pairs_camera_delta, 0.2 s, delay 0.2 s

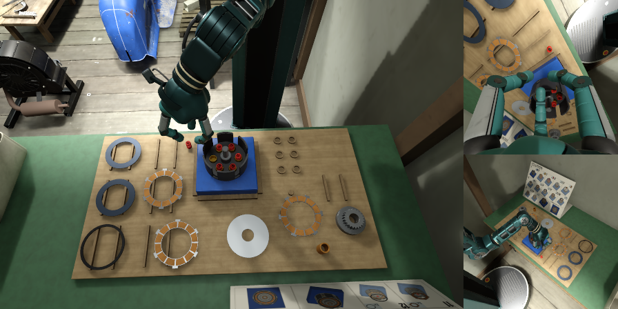R -96 -49 582, -7 50 87, 90 -35 27, 29, tips 0 -23 152, 19 11 152, -20 12 153. Base. Camera 1450, -1 -46 -89

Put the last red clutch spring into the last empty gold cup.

position x=-26 y=-4 z=+53 rotation rx=+0.5 ry=+7.6 rz=+14.9 index index_x=+0 index_y=+0 index_z=-1 middle middle_x=+0 middle_y=+1 middle_z=+0 | base forward=+0 left=+0 turn_left=+0.0
